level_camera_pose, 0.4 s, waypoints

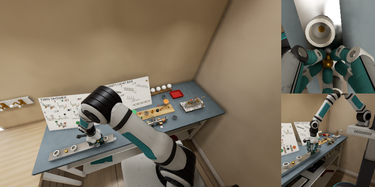R -329 862 313, 0 100 0, 71 0 70, 20, tips 0 -20 147, 18 -6 147, 12 15 147, -10 12 146, -18 -6 147. Base. Camera 910, 0 72 69, 100 0 0
R418716328500600500571500570020t500500500i500500500m500500500r500500500l500500500 B500500500

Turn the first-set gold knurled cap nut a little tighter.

R418709328500600500571500570023i500500499m499500500r498506502l501499499
